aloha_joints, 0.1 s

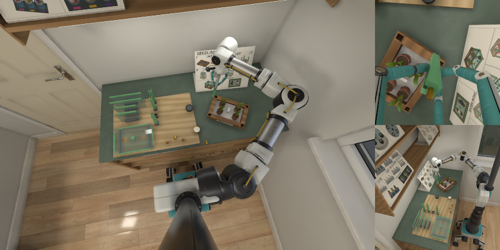R joints 110 49 -105 94 103 -88 69, 615 -300 197, -2 2 -100, 90 -43 -3, 11, tips 0 -22 198, 4 5 197, -4 5 196. Torso joints 371. Base. Camera 55 -18 1031, 35 -6 -93, -17 -99 0
[1.918, 0.858, -1.836, 1.644, 1.802, -1.539, 1.204, 0.06, 0.000, -0.022, 0.198, 0.004, 0.005, 0.197, -0.004, 0.005, 0.196, 0.371, 0.000, 0.000, 0.000]

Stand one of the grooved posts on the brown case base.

[1.875, 0.870, -1.852, 1.586, 1.768, -1.511, 1.206, 0.00, 0.000, -0.005, 0.193, -0.009, -0.006, 0.190, 0.008, -0.007, 0.189, 0.371, 0.000, 0.000, 0.000]
